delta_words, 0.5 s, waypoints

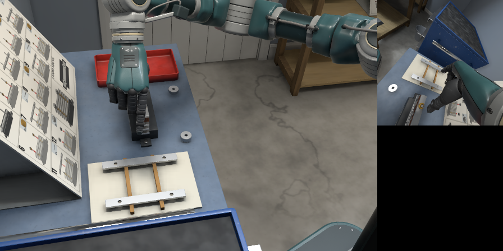R -71 645 672, 1 100 0, 9 0 -100, 70, tips 15 -12 123, 15 102 125, 7 44 75, -10 40 65, -22 39 59. Camera 782, 3 72 70, 100 -5 0

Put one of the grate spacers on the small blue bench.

R up 1 away 21 cw 28 close 30t500521491i500477484m500500500r500500500l501500499
